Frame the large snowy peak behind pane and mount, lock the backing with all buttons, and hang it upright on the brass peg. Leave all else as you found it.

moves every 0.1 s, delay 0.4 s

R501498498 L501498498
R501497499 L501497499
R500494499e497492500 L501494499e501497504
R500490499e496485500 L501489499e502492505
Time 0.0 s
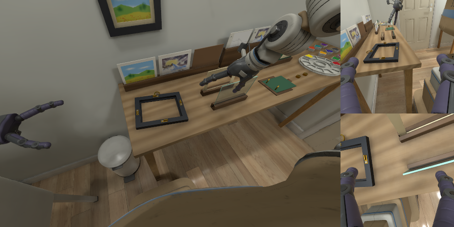C554 R552582341473590534596527503126t500426646i500574647e616499293 L416578298597508524524504403126t500575646i500426647e367550222 E481553

R501485499e496481500 L500485499e502487505
R501482499e496478499 L501482499e502484505
R500477499e496475498 L501477499e502482505
R501474499e497475497 L501474499e502481504
R501476499e497477498 L501476499e502481504
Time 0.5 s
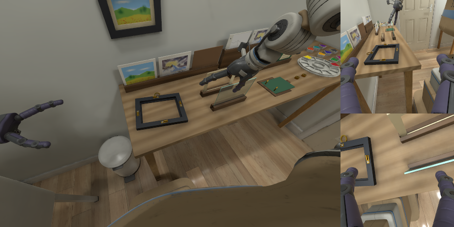C554 R552582342473590534596527503126t500426646i500574647e615499292 L415578298597508525524504403126t500575646i500426647e367551223 E481553

R501479499e497478500 L501479498e502481504
R501480499e497478501 L501479499e502481504
R501480499e497478501 L501479499e502480504
R501479499e497478501 L502479499e502480504
R500480499e498479501 L502480499e502481505
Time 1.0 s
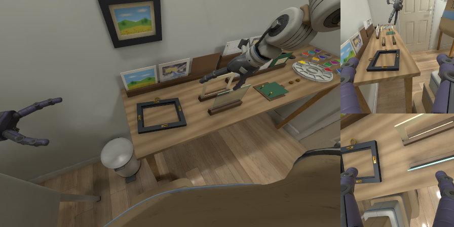C554 R551580343473590534596527503126t500426646i500574647e614496292 L415576299597508525524504403126t500575646i500426647e367552225 E481553

R500479499e497479501 L501479499e502480504
R501480499e498479501 L501479499e502481504
R501479499e498479501 L501479498e502480504
R501479499e498478501 L501479498e502480504
R501480499e497478501 L501479499e502480504
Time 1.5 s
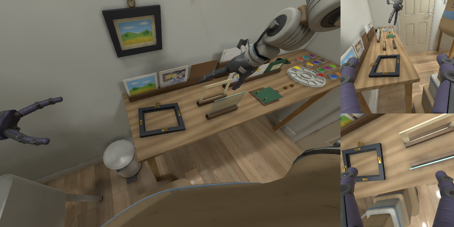C554 R551580344473590534596527503126t500426646i500574647e613495292 L415576300597508524524504403126t500575646i500426647e367552226 E481553

R501479499e497478500 L501478499e501480504
R500479499e498480501 L501479499e502481504
R500480499e498480502 L501480499e502481504
R501479499e498479501 L502479499e502480504
R501478499e498478501 L502478498e502480504
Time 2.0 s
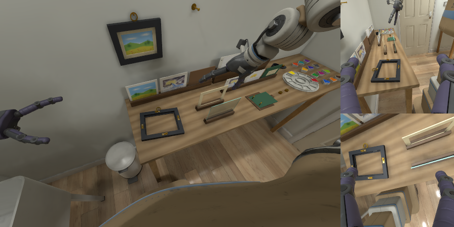C554 R551581344473590534596527503126t500426646i500574647e612495292 L415576300597508525524504403126t500575646i500426647e368552228 E481553

R501479498e498478501 L501479498e502479504
R501480498e497479502 L501480499e502479504
R501480499e497479502 L501479499e502480504
R501479499e497479501 L501478499e502480504
R500478499e498479501 L502478498e502480504
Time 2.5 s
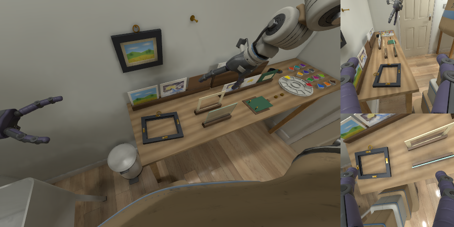C554 R551580344473590534596527503126t500426646i500574647e611494292 L415576301597508524524504403126t500575646i500426647e368553229 E481553

R500479499e497479502 L502479498e502480504
R501480499e497478502 L501480499e502479505
R501483499e497480503 L501483499e502480506
R501486499e497483504 L502485499e503483506
R501491499e498489503 L502490498e502490506
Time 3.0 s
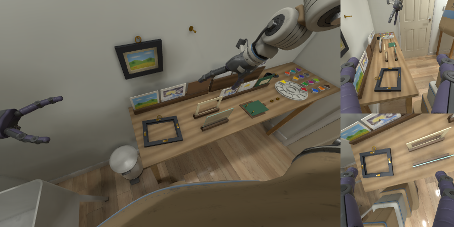C554 R551581345473590534596527503126t500426646i500574647e611494292 L414576301597508525524504403126t500575646i500426647e369553230 E481553

Re498495501
R501498498
hold
hold
hold
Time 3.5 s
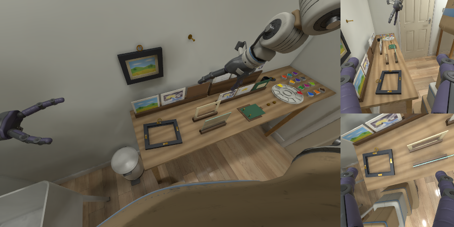C554 R551583345473590534596527503126t500426646i500574647e610493293 L414578301597508525524504403126t500575646i500426647e369552231 E481553

B500499502
B499497509
B499493520
B498488531
B497484540
B497481550
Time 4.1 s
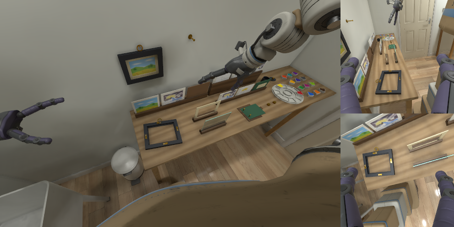C554 R551582345473590534596527503126t500426646i500574647e610492292 L414578301597508524524504403126t500575646i500426647e369552231 E481553

B497478558
B496475564
B496473571
B496471576
B496471577
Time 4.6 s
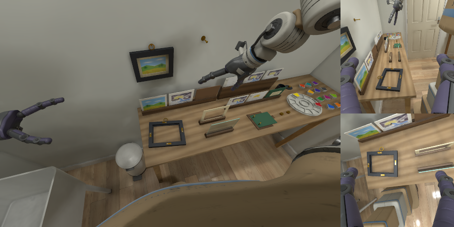C554 R551582345473590534596527503126t500426646i500574647e610492292 L414578301597508524524504403126t500575646i500426647e369552231 E481553

B496470579
B497471576
B496472574
B496474569
B497476564
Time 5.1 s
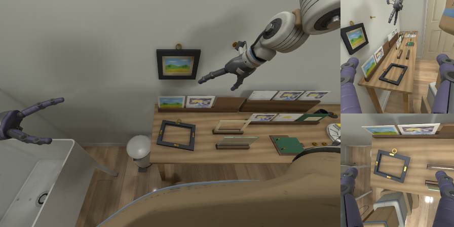C554 R551582345473590534596527503126t500426646i500574647e610492293 L414578301597508525524504403126t500575646i500426647e369552232 E481553

B497478556
B497482548
B497486538
B498489527
B499493517
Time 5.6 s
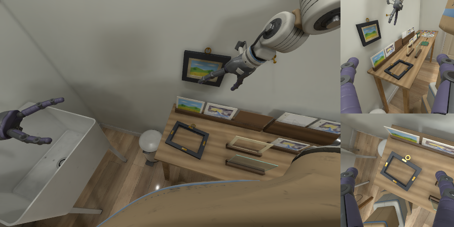C554 R551582345473590534596527503126t500426646i500574647e610492293 L414578301597508525524504403126t500575646i500426647e369552232 E481553

hold
hold
hold
hold
hold
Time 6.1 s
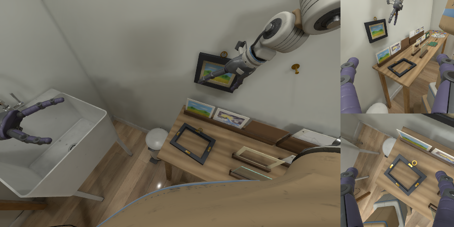C554 R551582345473590534596527503126t500426646i500574647e610492292 L414578301597508525524504403126t500575646i500426647e369552231 E481553

hold
hold
hold
E497498
E482487
